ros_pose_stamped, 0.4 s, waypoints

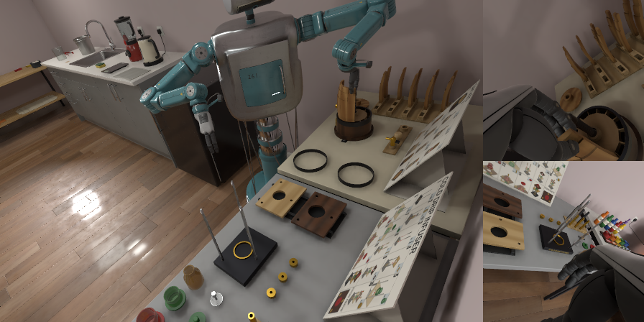R 412 -271 962, 0 0 -100, 100 0 0, 59, tips 15 10 124, 24 84 125, 6 84 125. L 313 343 1004, 1 -2 -100, 83 -55 2, 9, tips 15 -33 124, 24 -57 125, 6 -58 125. Base. Camera 1385 -138 1575, -80 -3 -60, 11 97 -21
right_pose: {position: {x: 0.4120, y: -0.2708, z: 0.9623}, orientation: {x: 0.707, y: 0.707, z: 0.000, w: 0.000}}
right_gripper: {position: 0.0595}
right_thumb: {thumb_x: 0.0151, thumb_y: 0.0097, thumb_z: 0.1244}
right_index: {index_x: 0.0239, index_y: 0.0844, index_z: 0.1254}
right_middle: {middle_x: 0.0060, middle_y: 0.0841, middle_z: 0.1254}
left_pose: {position: {x: 0.3129, y: 0.3433, z: 1.0041}, orientation: {x: 0.881, y: 0.474, z: 0.000, w: 0.010}}
left_gripper: {position: 0.0088}
left_thumb: {thumb_x: 0.0148, thumb_y: -0.0332, thumb_z: 0.1237}
left_index: {index_x: 0.0240, index_y: -0.0565, index_z: 0.1252}
left_middle: {middle_x: 0.0059, middle_y: -0.0575, middle_z: 0.1247}
base: {forward: 0.0000, left: 0.0000, turn_left: 0.000}

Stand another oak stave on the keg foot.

right_gripper: {position: 0.0598}
right_thumb: {thumb_x: 0.0153, thumb_y: 0.0094, thumb_z: 0.1244}
right_index: {index_x: 0.0238, index_y: 0.0850, index_z: 0.1254}
right_middle: {middle_x: 0.0060, middle_y: 0.0842, middle_z: 0.1254}
left_pose: {position: {x: 0.3127, y: 0.3435, z: 1.0039}, orientation: {x: 0.880, y: 0.475, z: 0.001, w: 0.011}}
left_gripper: {position: 0.0188}
left_thumb: {thumb_x: 0.0156, thumb_y: -0.0294, thumb_z: 0.1239}
left_index: {index_x: 0.0237, index_y: -0.0632, index_z: 0.1256}
left_middle: {middle_x: 0.0059, middle_y: -0.0633, middle_z: 0.1253}
base: {forward: 0.0002, left: 0.0003, turn_left: 0.000}
